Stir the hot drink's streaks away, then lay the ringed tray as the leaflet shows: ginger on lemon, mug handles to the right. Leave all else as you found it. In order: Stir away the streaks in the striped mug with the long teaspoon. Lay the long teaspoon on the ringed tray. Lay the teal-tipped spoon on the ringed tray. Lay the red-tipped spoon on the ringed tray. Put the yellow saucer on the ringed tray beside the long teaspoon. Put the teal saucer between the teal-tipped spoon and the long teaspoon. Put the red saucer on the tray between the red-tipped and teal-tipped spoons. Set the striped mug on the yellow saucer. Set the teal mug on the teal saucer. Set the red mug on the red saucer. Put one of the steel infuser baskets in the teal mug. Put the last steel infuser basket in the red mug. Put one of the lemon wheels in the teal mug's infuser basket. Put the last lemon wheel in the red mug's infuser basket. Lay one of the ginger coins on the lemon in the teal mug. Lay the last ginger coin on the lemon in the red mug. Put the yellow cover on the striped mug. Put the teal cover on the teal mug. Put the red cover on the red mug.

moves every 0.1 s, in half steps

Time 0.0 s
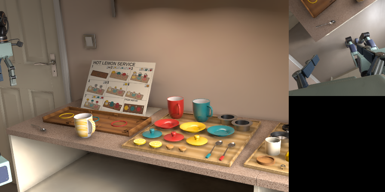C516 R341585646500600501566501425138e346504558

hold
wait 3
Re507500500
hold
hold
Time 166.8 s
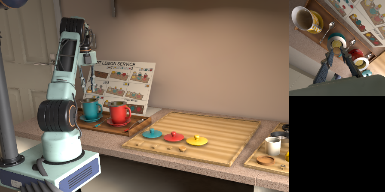C516 R424606691500600500592500539028e428528604

R500500500
hold
hold
hold
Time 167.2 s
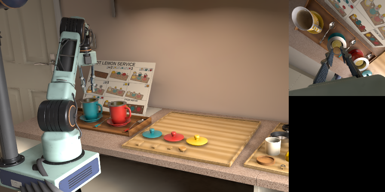C516 R424606691500600500592500539028e428528604

R500512500
R498526501
R499536503
R499534503
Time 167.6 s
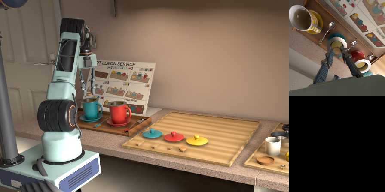C516 R424611692500600500592500539028e429529605

R500528500
R499522498
R500512500
hold
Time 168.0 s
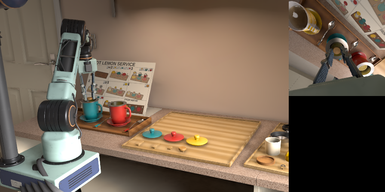C516 R423616692500600500592500539028e429529606

hold
hold
R500500500500500500511
hold
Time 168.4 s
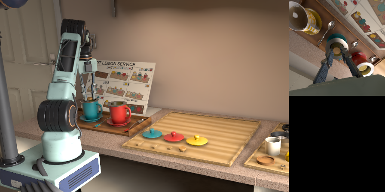C516 R424616692500600500592500539031e429529606

hold
hold
hold
hold
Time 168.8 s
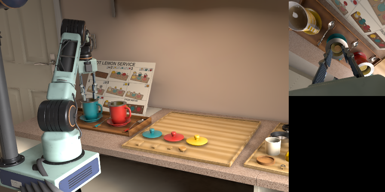C516 R424616692500600500592500539040e429529606

R502484499
R506466494
R520458479499500498500
R538462462
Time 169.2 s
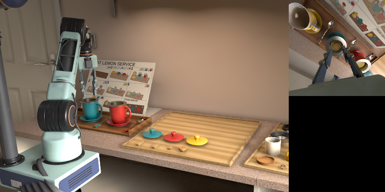C516 R425610690500600500592500539040e429527603

R557478444497500499500
R570496429496500500500
R575508422495500499500
R576510424495500499500
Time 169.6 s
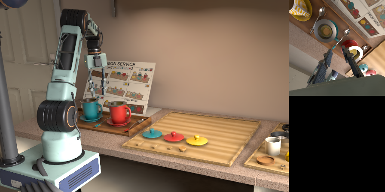C516 R440608675501600498592500539040e434519591

R576510424495500499500
R576510424495500499500
R576510424496500498500
R574510425496500498503
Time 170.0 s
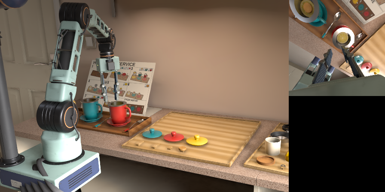C516 R456611658502600495592500539040e437513580

R574510425494500497503
R576510424494500497503
R576510424495500499500
R577510421495500499500
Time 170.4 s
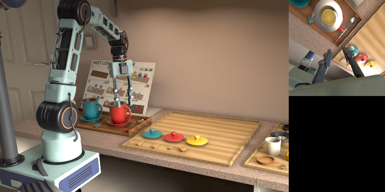C516 R472613641504600492592500539043e438510572

R576510424495500499500
R574510425496500498500
R576510424495500496500
R574510425
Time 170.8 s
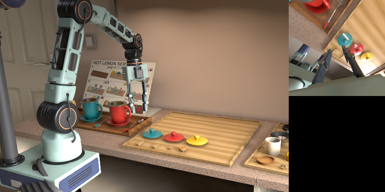C516 R489615624505599489592500539043e440509567

R575510426495500499500
R578510423495500499500
R575510426496500498500
R578512423495500496500
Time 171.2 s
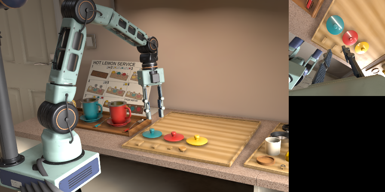C516 R505617607506599486592500539043e444509564

R574512425495500496500
R576512424495500499500
R573516427496500498500
R568524433496500498500
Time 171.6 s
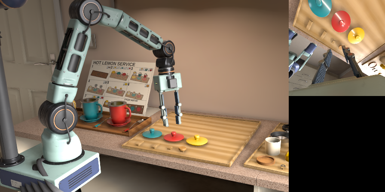C516 R522620590507598483592500539043e450511562

R545534453496500498500
R524540474
R508530491
R502512499
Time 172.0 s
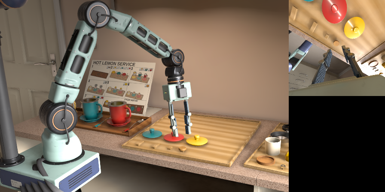C516 R528628583507598481592501539043e456513563

R501504502
hold
hold
hold
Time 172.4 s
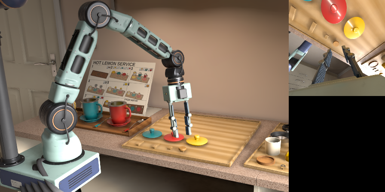C516 R529628583508598481592500539043e456513564

R498516501
R498534501
R497552499
R497556499
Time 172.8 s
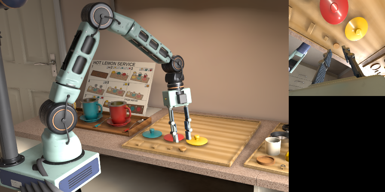C516 R528635583508598481592500539043e459515565

R500546500
R500532500
R500516500
hold
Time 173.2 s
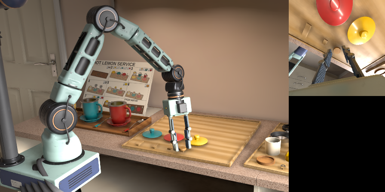C516 R528643583508598481592500539043e462517568

hold
R500500500500500500483
hold
hold
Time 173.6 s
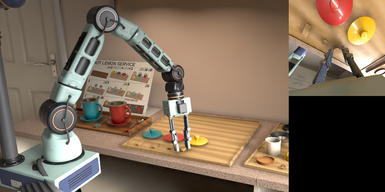C516 R528643583508598481592500539030e462517568

hold
hold
hold
R499484503
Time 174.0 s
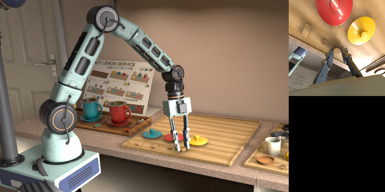C516 R528643583508598481592500539029e462517568

R497470506
R481462523
R464462542
R450464561
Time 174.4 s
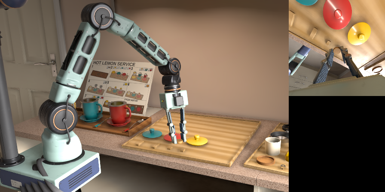C516 R524635589508598481592500539029e457514567

R443470573
R438472580500500500500
R437474576
R438474577
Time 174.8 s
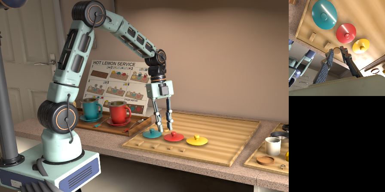C516 R511629605509598481592499539029e450512570

R438474577
R438474577
R436474577
R438474577
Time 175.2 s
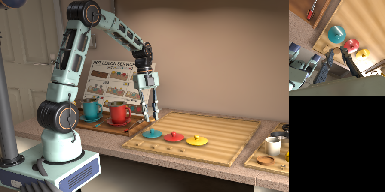C516 R497623622508598481592500539029e445512574

R440474576
R438474577
R437474576500500500500
R438474577
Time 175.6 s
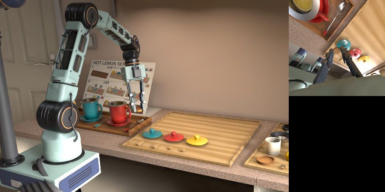C516 R484617639508598481592500539029e443514580

R438474577
R437474578
R440474576
R438474577
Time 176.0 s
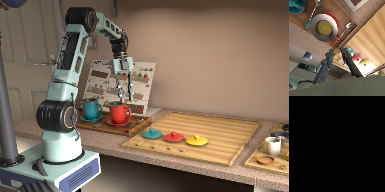C516 R471611657508598481592500539029e440519589

R443476573
R452480560
R463486544
R481492523
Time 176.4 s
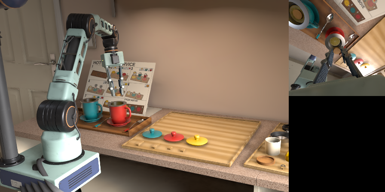C516 R460607670508598481592500539029e438525598

R493496511
hold
hold
hold
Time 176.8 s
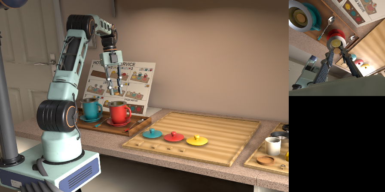C516 R459606671508598481592500539029e438525599

hold
R501512497
R501526497
R501536497
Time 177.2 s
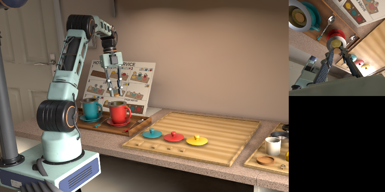C516 R459609671508598481592500539029e438525599

R501536497
R501530497
R500522500
R501510502
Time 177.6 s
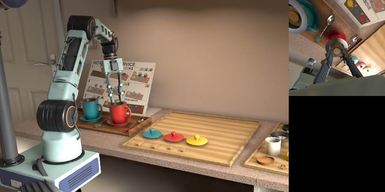C516 R459615671508598481592500539029e438526600

R500504500
hold
hold
hold
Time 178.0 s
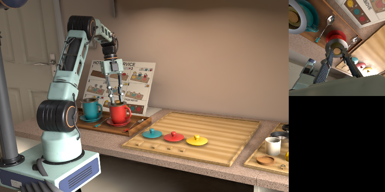C516 R459616671508598481592500539029e438526600

R500500500500500500511
hold
hold
hold
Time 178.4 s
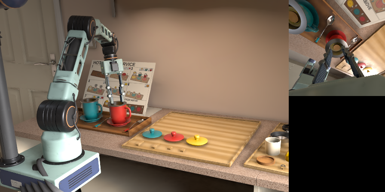C516 R459616671508598481592500539040e438526600

hold
hold
R502484499
R508472493
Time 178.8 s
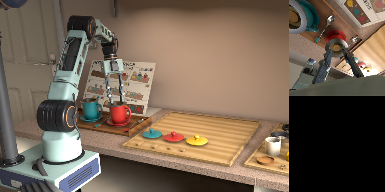C516 R459615671508598481592500539040e438526600

R528478477505500501500
R551492461509500504500
R572502444510500506500
R581510437513500506500
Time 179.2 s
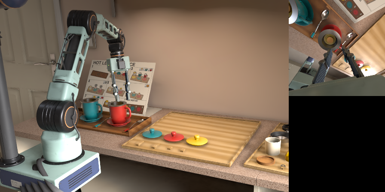C516 R470612662506599486592500539040e441520591

R585512432513500506500
R587510431513500506500
R585510435513500506500
R585512432513500506500
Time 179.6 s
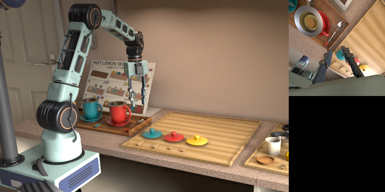C516 R488615647501600497592500539040e446515578

R585512432513500506500
R586512434515500505500
R588512433515500505500
R587512431513500506500
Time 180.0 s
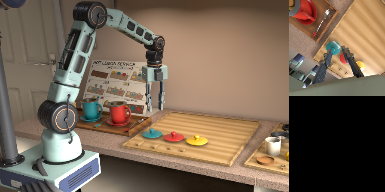C516 R507617632497600508592500540040e453513569

R586512434513500506500
R585512435513500506500
R588512433514502504500
R588512433514502504500
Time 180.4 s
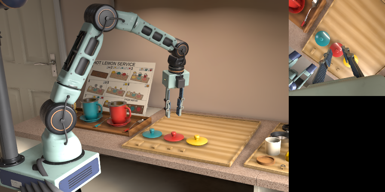C516 R526620617492598518592500539040e463516563

R586510434515500505500
R581512437513500506497
R564516451509500504500
R544520465505500501500
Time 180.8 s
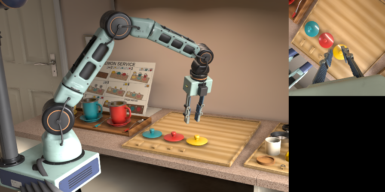C516 R543623603488596527592500539037e475523557

R520514483503500501500
R507508496
hold
R500502500
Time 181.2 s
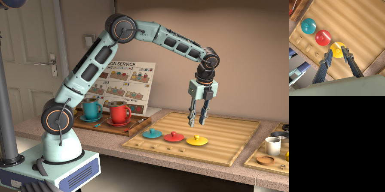C516 R546625601487595528592500539037e478525556

hold
hold
hold
R501516497
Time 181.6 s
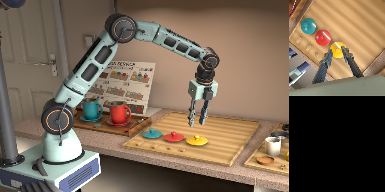C516 R546625601488595528592500539037e478525556

R500532493
R500548493
R501554495
R501548497
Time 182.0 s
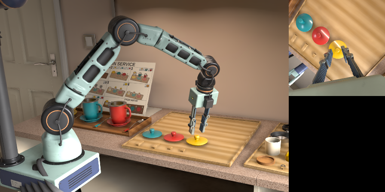C516 R546634600487595528592500539037e481528556

R500532500
R498514501
hold
hold
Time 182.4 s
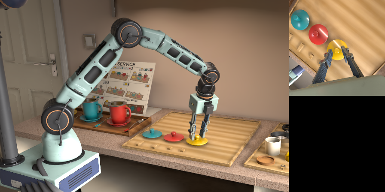C516 R546639600488595528592500539037e482529556

R500500500502500499481
hold
R502500499500500500500
hold
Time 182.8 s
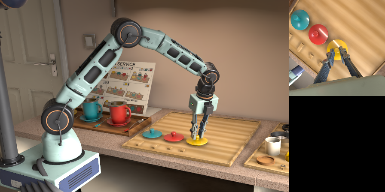C516 R546639600488595529592500539021e482529556

R500500500
hold
R500500500500500500497
R500500500500500500497
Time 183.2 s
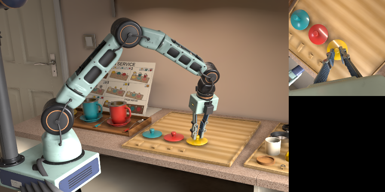C516 R546639600488595529592500539020e482529556

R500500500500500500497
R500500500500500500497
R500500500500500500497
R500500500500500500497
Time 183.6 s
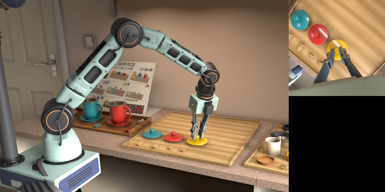C516 R546639600488595529592500539020e482529556

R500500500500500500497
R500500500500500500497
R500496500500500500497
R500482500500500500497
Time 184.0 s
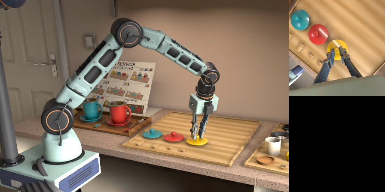C516 R546639600488595529592500539020e482529556

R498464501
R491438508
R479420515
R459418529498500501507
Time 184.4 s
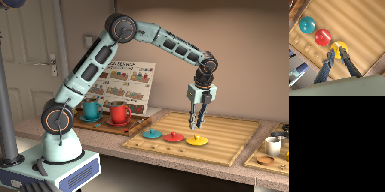C516 R544626602488595529592499539018e476524555

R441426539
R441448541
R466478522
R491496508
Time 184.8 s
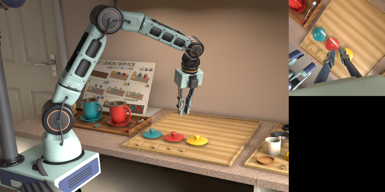C516 R533615609488595528592500539018e466517557

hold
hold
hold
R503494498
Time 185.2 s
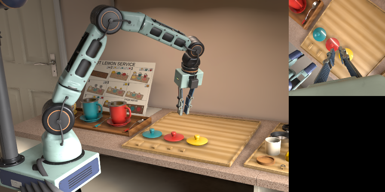C516 R533615609488595528592500539018e467517557

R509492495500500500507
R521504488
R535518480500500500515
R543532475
